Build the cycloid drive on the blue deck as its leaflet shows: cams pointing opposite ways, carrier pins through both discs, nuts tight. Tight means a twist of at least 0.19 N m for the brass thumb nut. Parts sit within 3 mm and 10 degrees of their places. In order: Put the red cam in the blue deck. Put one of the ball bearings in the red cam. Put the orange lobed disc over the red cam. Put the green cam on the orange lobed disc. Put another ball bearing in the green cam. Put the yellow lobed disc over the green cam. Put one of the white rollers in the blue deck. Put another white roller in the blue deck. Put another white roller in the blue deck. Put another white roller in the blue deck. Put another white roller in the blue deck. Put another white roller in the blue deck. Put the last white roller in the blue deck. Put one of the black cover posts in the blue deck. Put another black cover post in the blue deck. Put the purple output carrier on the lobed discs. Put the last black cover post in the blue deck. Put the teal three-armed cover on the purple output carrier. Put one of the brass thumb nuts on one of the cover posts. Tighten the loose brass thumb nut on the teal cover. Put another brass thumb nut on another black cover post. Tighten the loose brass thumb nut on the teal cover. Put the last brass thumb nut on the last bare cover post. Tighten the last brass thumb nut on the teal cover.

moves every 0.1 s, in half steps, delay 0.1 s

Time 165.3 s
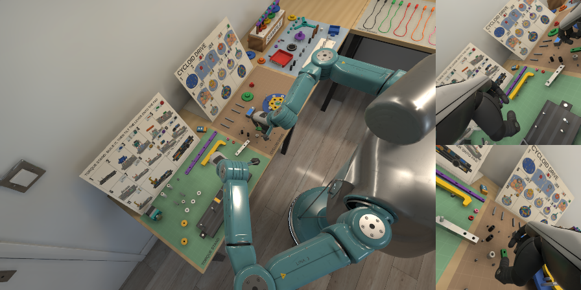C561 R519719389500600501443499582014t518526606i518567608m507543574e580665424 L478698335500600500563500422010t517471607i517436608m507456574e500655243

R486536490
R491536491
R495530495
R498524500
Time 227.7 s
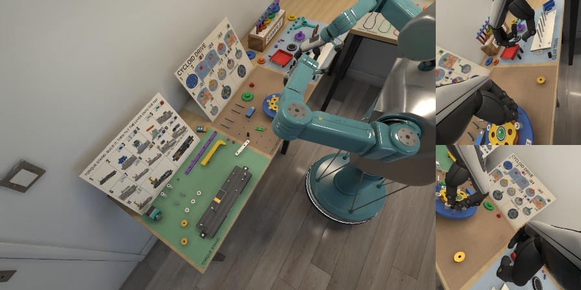C561 R578698466500600500404500529010t517529606i517565608m506544574e658656506 L557704429506598483533482407002t515465625i524450625m506445625e535641347

Lt500498499i500499500m500501500
Lt500501500m500499500
Lt500501500i500498501m500498500
L500502500t500501500i500496501m500497500
Lt500502500i501492502m500497500
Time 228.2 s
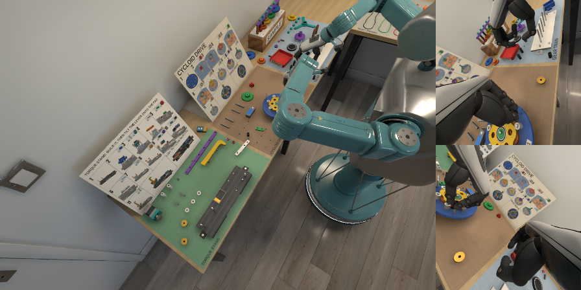C561 R578698467500600500404500529010t517529606i517565608m506544574e658656506 L557705429506598483533482407005t515467626i523451625m506444625e535641347

Lt500505499i501490501m500494500
Li501485500
Lt501501499i501486499
Lt501499500i500494498
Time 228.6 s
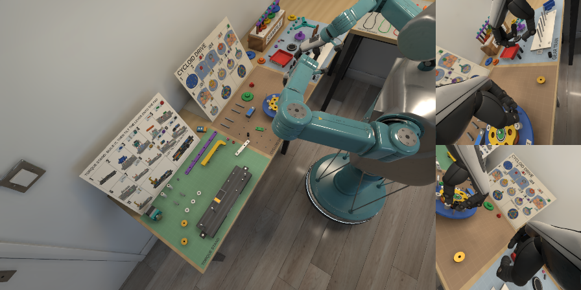C561 R578698466500600500404500529010t517529606i517565608m506544574e658656506 L557705429506598483533482407017t514471625i524441627m506438625e535641347

Lt501498500
Lt500498500
Li500501500
hold
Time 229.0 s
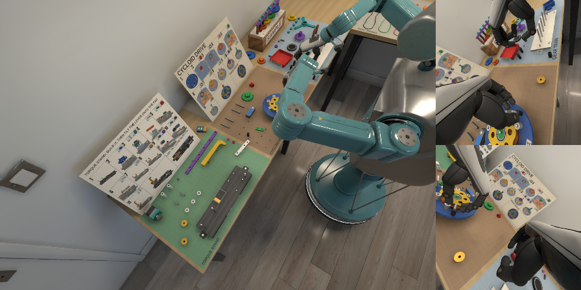C561 R578698466500600500404500529010t517529606i517565608m506544574e658656506 L557705429506598483533482407016t515469625i524438625m506437625e535641347

hold
L500490500
L497478496
L481470482502490502500
L461470467503480504500t500503500i500497500m500498500
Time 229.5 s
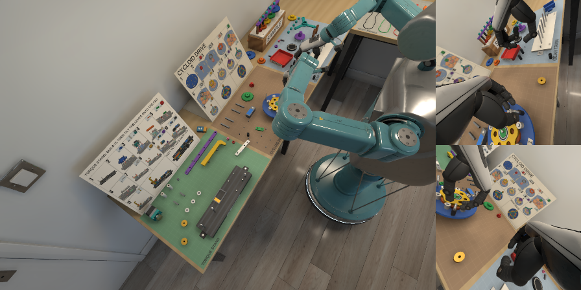C561 R578698467500600500404500529010t517529606i517565608m506544574e658656506 L556701428506598484536483408016t515469625i524438625m506437625e535639345

L443478452503470508500m500497500
L431490441503462508500
L424498436505458507500e498498430
L422500434505458507500e502496431
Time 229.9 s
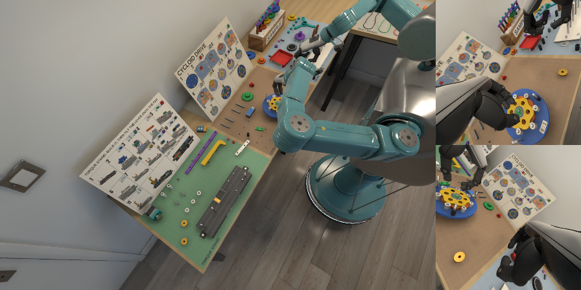C561 R578698466500600500404500529010t517529606i517565608m506544574e658657507 L542698416505599488559488420022t515472625i524435625m506435625e534638332

L422500432505458507500
L422500432505458507500
L422502432505458507500
L422500434505458505500
